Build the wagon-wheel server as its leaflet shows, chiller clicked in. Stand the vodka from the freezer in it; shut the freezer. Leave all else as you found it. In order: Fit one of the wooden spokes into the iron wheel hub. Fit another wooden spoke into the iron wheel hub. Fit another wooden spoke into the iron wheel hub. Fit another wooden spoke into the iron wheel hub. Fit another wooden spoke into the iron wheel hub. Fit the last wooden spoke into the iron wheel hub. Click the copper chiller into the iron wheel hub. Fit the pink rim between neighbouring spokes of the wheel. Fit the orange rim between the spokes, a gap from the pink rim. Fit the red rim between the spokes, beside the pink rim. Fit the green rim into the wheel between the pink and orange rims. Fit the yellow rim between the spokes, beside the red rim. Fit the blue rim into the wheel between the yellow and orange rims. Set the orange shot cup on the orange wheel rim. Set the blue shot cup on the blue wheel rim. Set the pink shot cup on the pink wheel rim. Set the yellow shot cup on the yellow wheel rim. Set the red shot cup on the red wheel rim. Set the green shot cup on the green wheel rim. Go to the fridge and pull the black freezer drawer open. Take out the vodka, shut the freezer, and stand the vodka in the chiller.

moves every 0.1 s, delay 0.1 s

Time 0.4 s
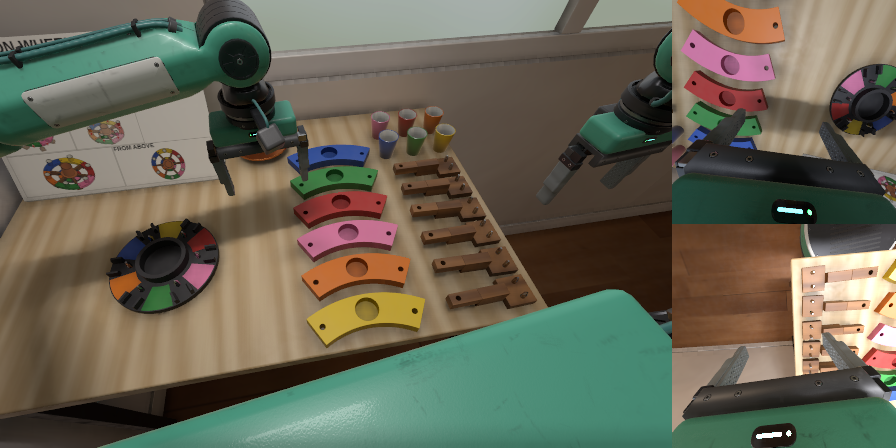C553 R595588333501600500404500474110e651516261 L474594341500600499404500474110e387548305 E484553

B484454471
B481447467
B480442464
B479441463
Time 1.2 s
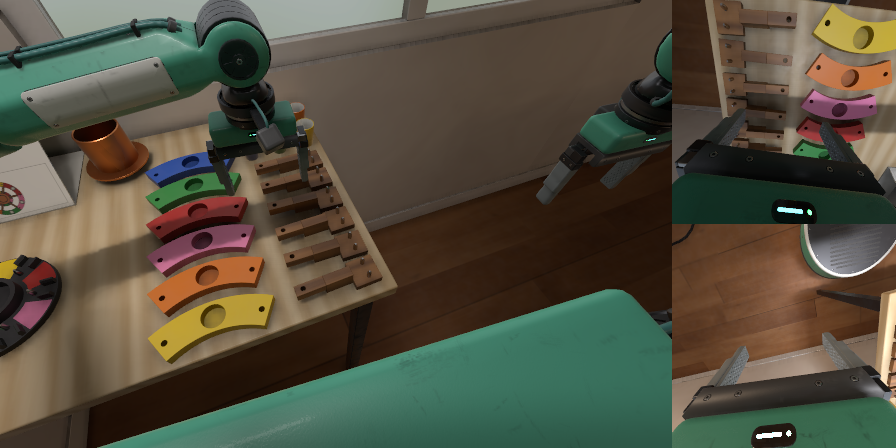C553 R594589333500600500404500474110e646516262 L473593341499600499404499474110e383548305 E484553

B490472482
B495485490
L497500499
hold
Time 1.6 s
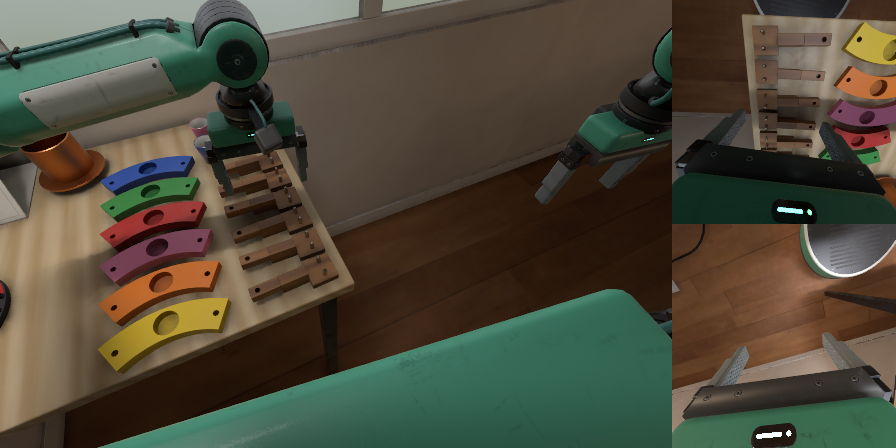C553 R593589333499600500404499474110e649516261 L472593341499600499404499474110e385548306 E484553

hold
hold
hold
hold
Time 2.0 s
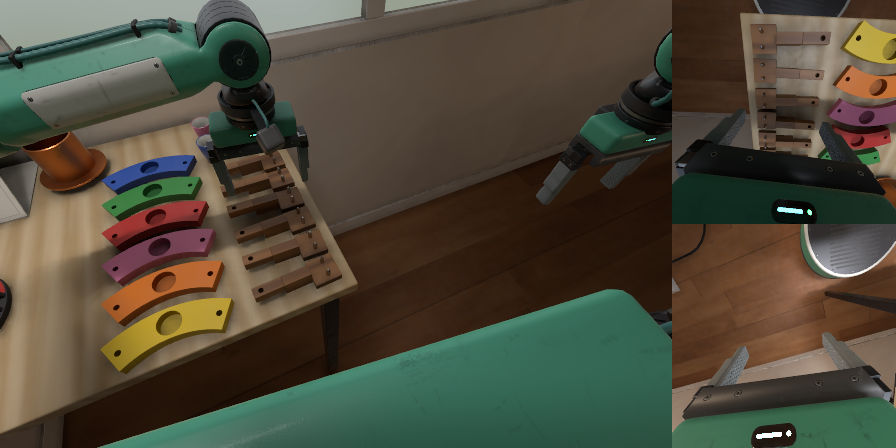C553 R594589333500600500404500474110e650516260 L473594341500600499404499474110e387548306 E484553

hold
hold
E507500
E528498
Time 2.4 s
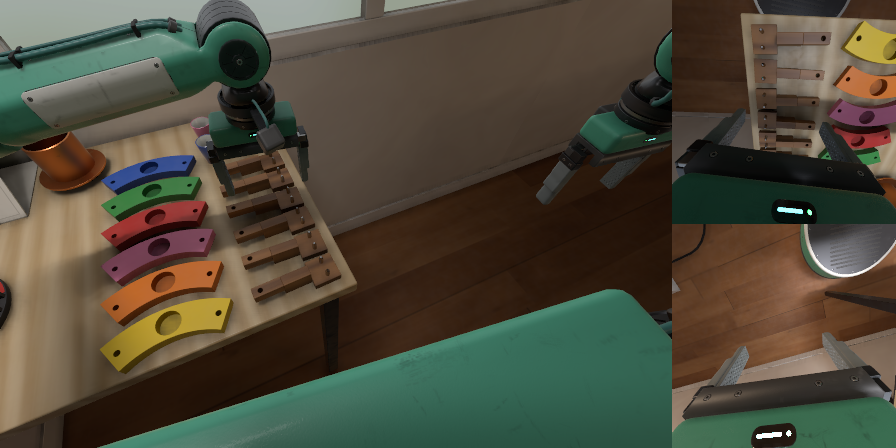C553 R594589333500600500404500474110e651516260 L473594341500600499404499474110e387548306 E484553

E560496
E594494
E618493
E627493
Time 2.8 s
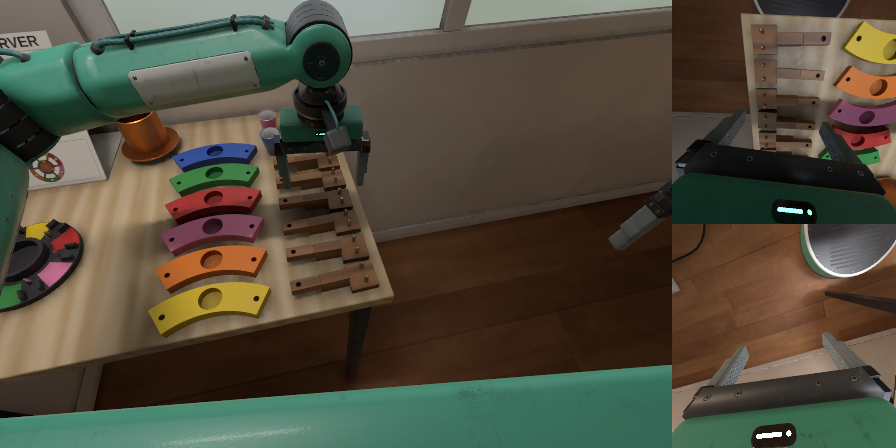C552 R617589304500600500400500500110e652516219 L503594344499600500400499500110e411548333 E500552

E619493
L499499499 E596494
E561496
hold
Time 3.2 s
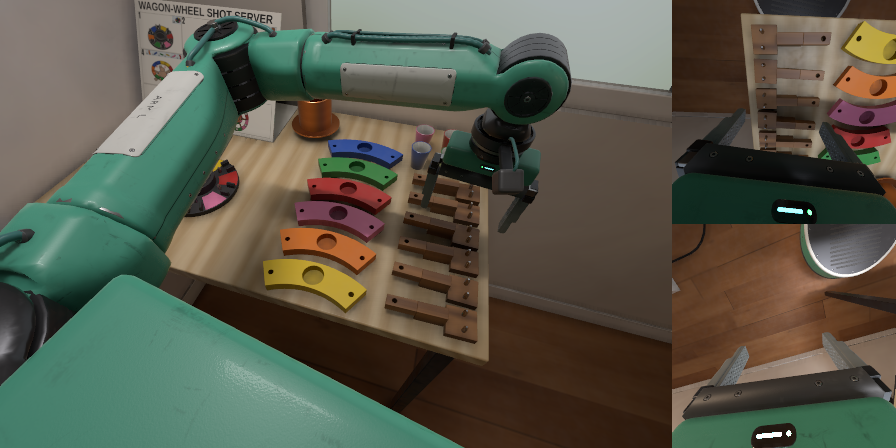C550 R637589240500600500412500547110e628517148 L555594329499600500412499547110e469549363 E528551

hold
hold
hold
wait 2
L499502500500505500460
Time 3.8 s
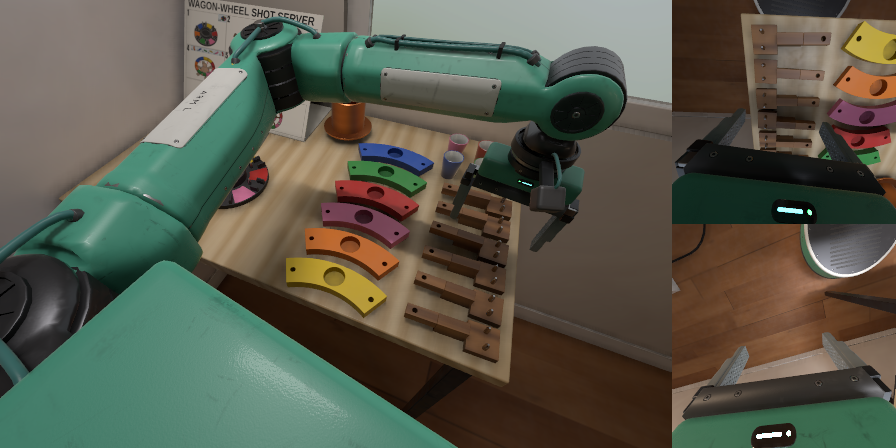C550 R637590230500600500415500553110e622517140 L562594325499600500415499553110e478549365 E532550

L499506500500511500460
L498510501500518500460
L498512502500523499460
L498514502500526499476
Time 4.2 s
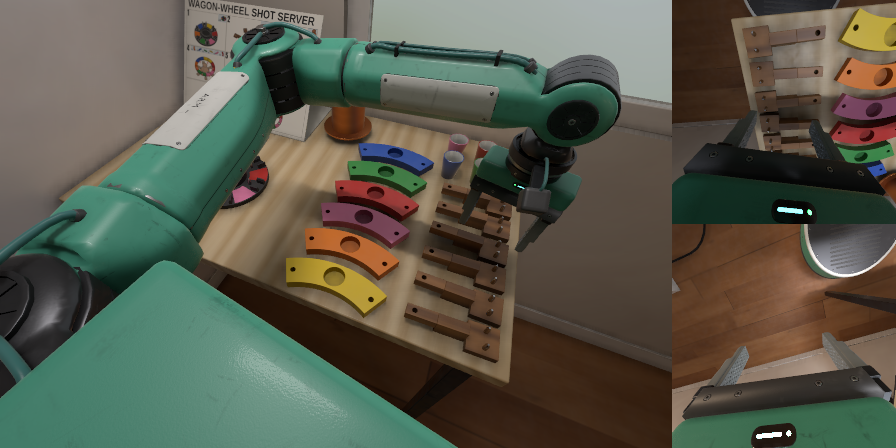C550 R637590230500600500415500553110e622517140 L562597325499600500425499566070e477551365 E532550

L498516501500528500500
L498516502500529500500
L498516502500529500500e499506501
L498516502500529500500
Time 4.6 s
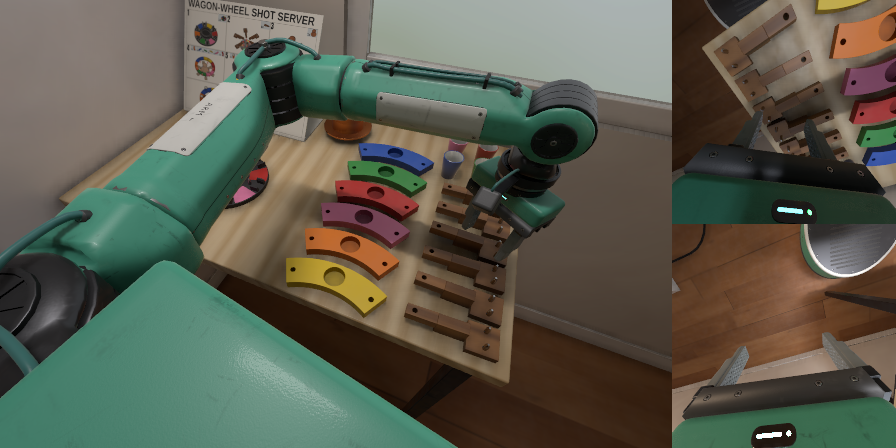C550 R637590230500600500415500553110e622517140 L561604326499600500458500591051e477556365 E532550

L498515502500529499500
L498516502500529499500
L498516502501528500500
L498514501501526500500
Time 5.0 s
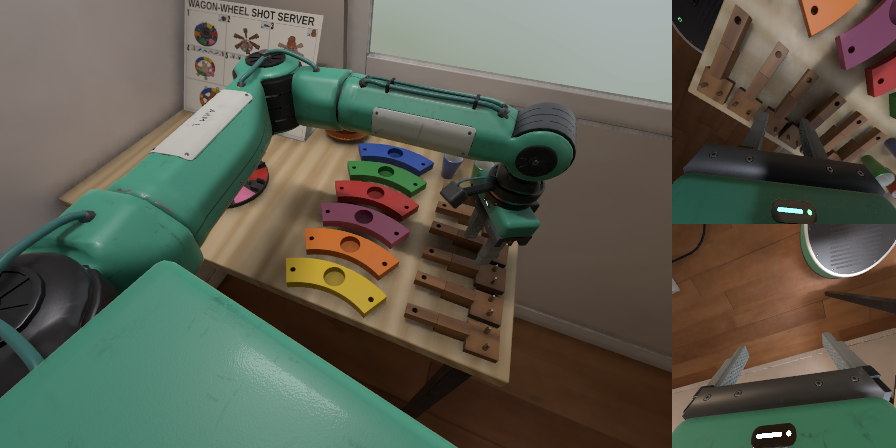C550 R637590230500600500415500553110e622517140 L561611327500600499500501600046e475559365 E532550

L499512501500523500500
L498509501500517500500
L498506500500512499500
L499502500500506499500
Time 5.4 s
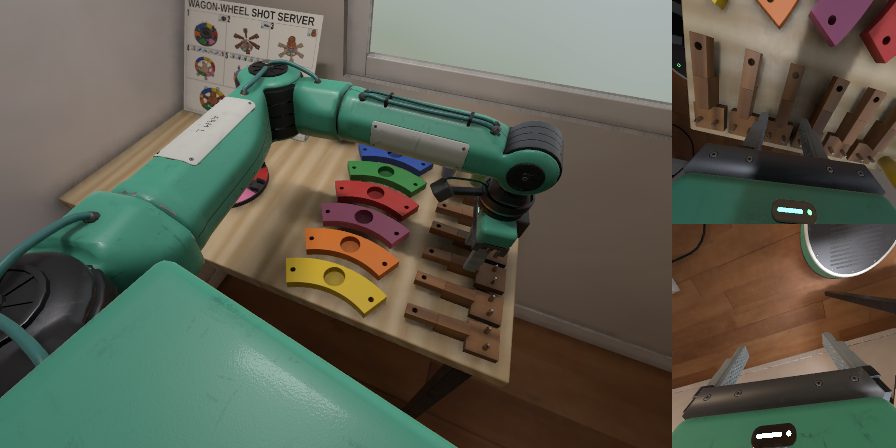C550 R637590230500600500415500553110e622517140 L561617328499600500534500594046e475562365 E532550

L499500500
L499499500500500500500
hold
L499500499
L500505500
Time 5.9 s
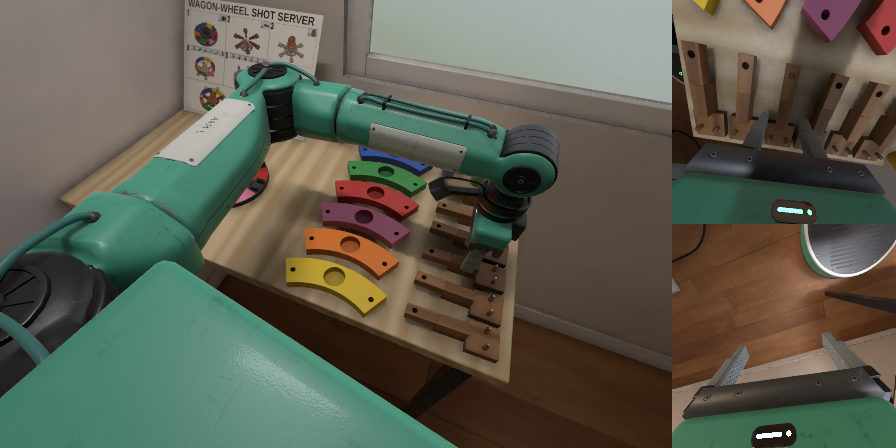C550 R637590230500600500415500553110e622517140 L561618328500600500539500592046e475563365 E532550

L501511500
L500516500e502505499
L499517500
L499515500
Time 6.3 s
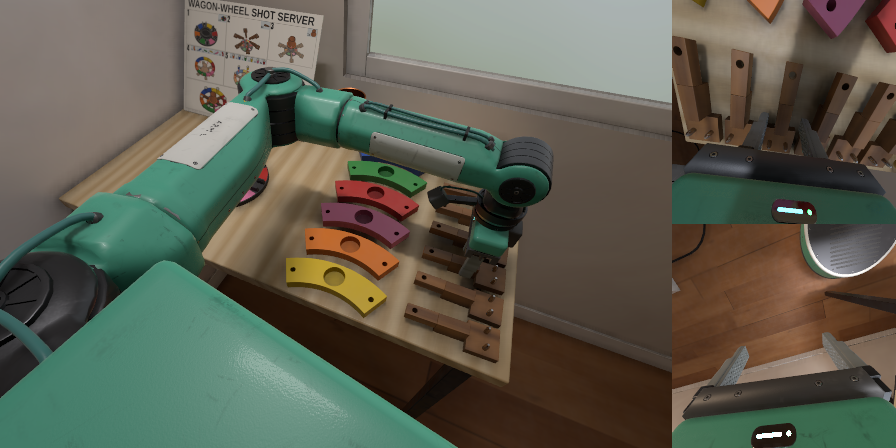C550 R637590230500600500415500553110e622517140 L561623328500600500539500592046e475564365 E532550

L499511500500500500460
L499506500500500500460
L498501500500500500460
L498500500501500500479
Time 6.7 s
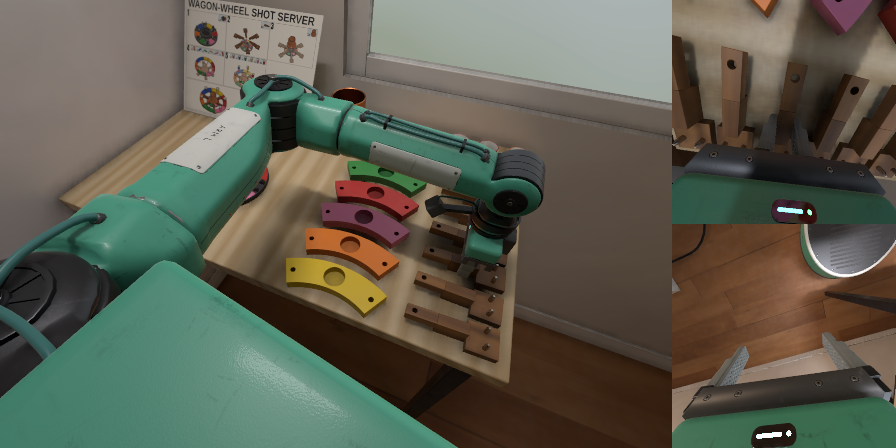C550 R637590230500600500415500553110e622517140 L561628328500600500539500592019e475567365 E532550

L499498499
L498489500500500500500
L496479501
L484474507
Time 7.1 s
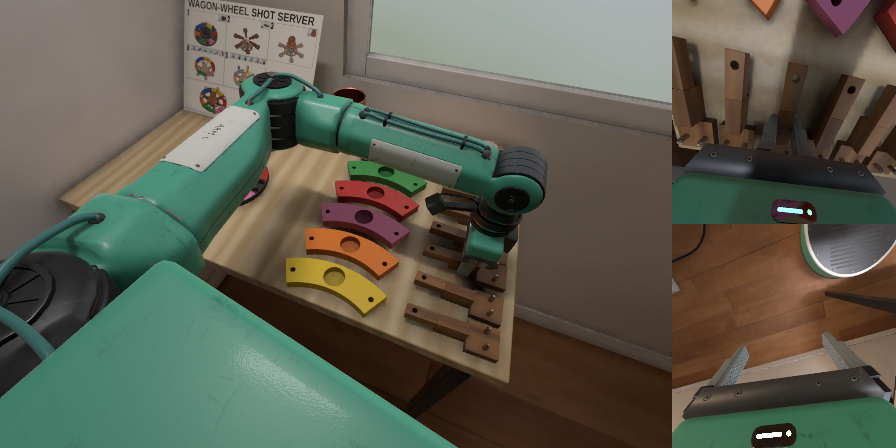C550 R637590230500600500415500553110e622517140 L561625328500600500539500592019e475566365 E532550

L471475514
L458484521
L451493525e447494507
L448498526
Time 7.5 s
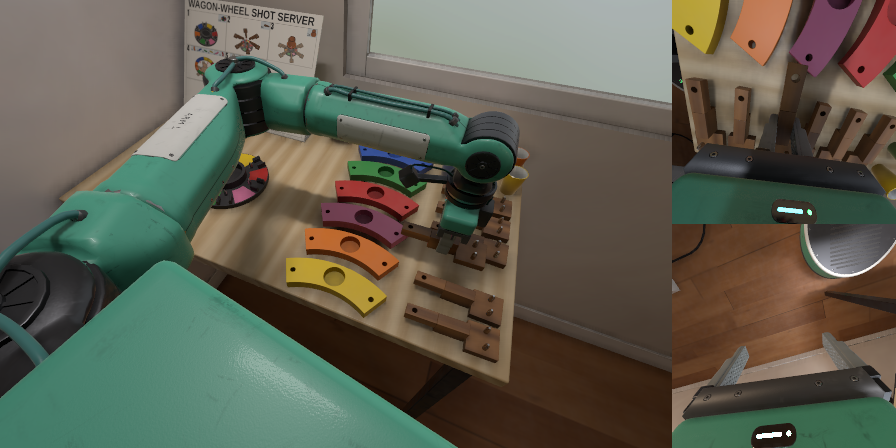C550 R637590230500600500415500553110e622517140 L548617335500600500539500592019e463562368 E532550

L448498526
L448499526
L448499526500501500500
L448499526e443496489
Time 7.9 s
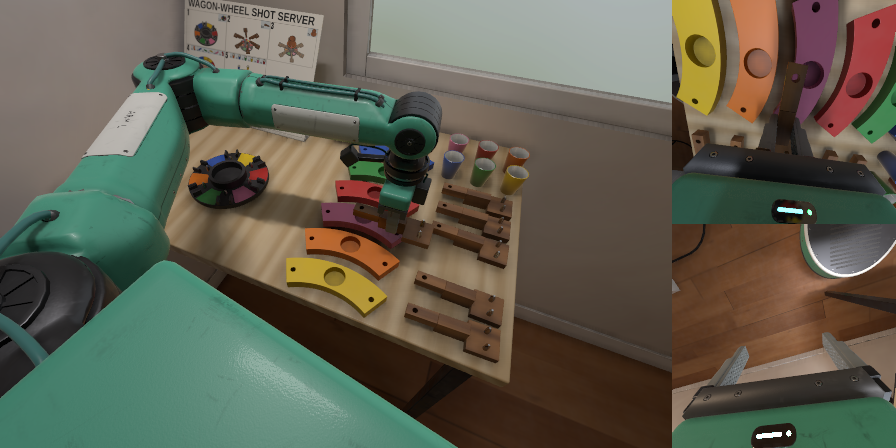C550 R637589230500600500415500553110e622517140 L526616347500600500539500592019e437561368 E532550

L448499526e446493486
Re502501501 L448499527
L448499527e448498479
L448499526
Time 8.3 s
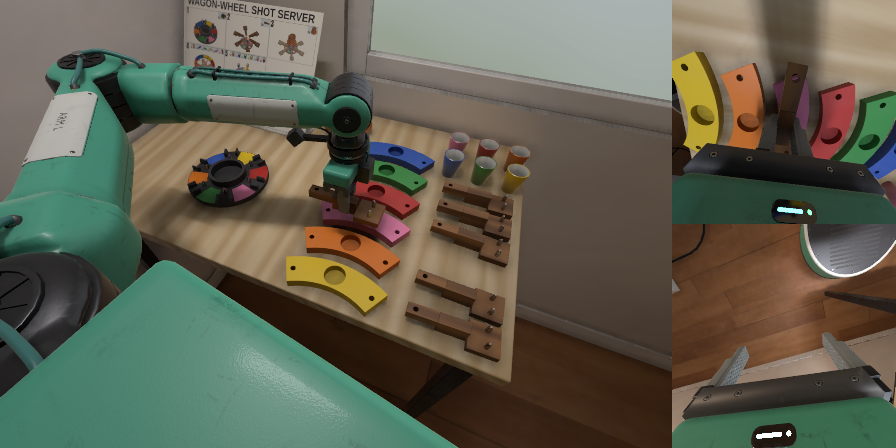C550 R638589230500600500415500553110e622518139 L504616359501600500540500592019e412558362 E532550

L448500525501500501500
L449498526
L450499526
L453499524500501500500
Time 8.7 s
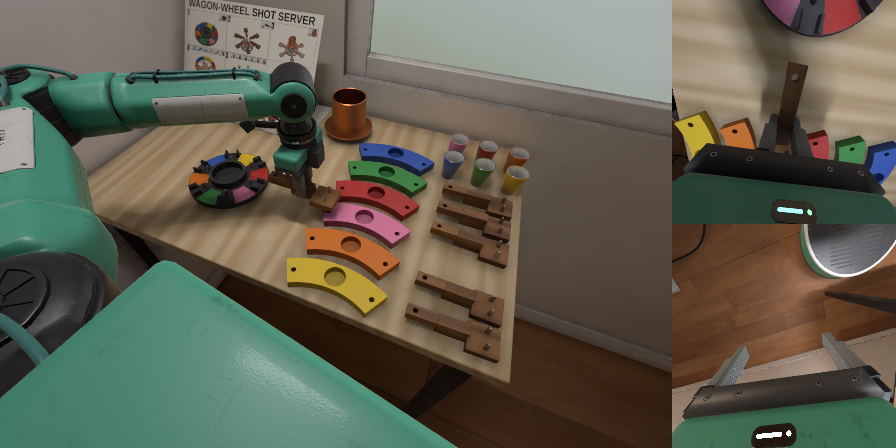C550 R638589230500600500415500553110e622517140 L481616371500600500540500592019e392558351 E532550

L460499520
L470499515
L480499509
L490499504
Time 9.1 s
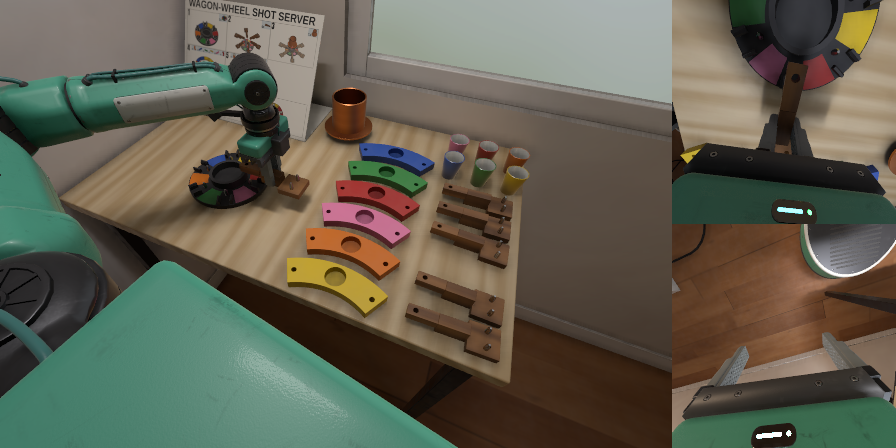C550 R638589230500600500415500553110e623517140 L466616379500600500541500591019e381558342 E532550

hold
hold
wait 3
L500498499
hold
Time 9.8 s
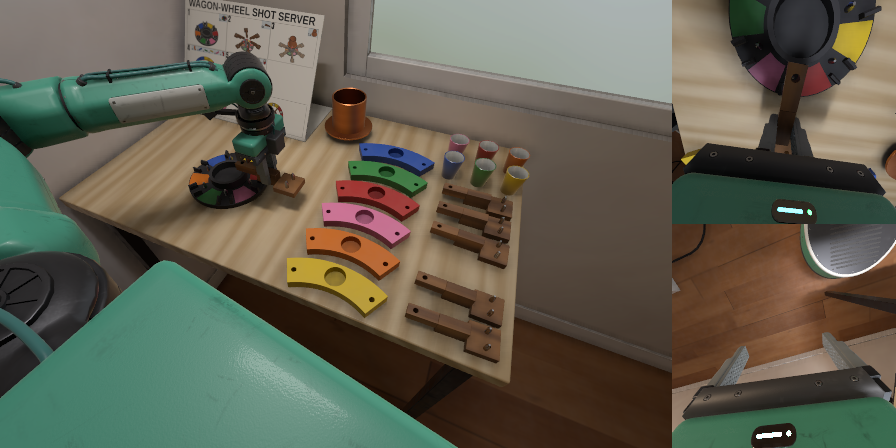C550 R638589230500600500415500553110e623517140 L465616380500600500541500591019e379558341 E532550

hold
hold
L501507499
L503515499500499500500
